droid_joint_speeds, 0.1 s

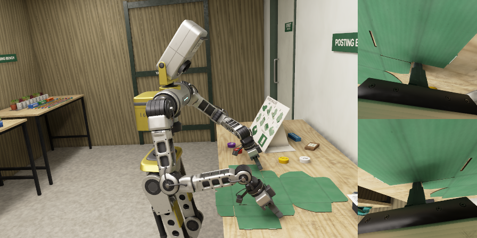R joints 5 14 0 98 14 -64 -6, 511 -284 816, 62 2 -78, -12 99 -7, 0. L joints 40 36 -69 104 28 -78 73, 452 140 815, 40 2 -92, -14 99 -4, 0. Torso joints 468. Base. Camera 420 -1306 1476, -25 93 -25, 97 24 -8

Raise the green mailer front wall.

[-0.04, 0.01, 0.03, 0.10, 0.01, -0.06, 0.03, 1.00, 0.02, 0.04, 0.03, 0.02, 0.11, 0.02, -0.07, 1.00, 0.001, 0.000, 0.000, 0.00]
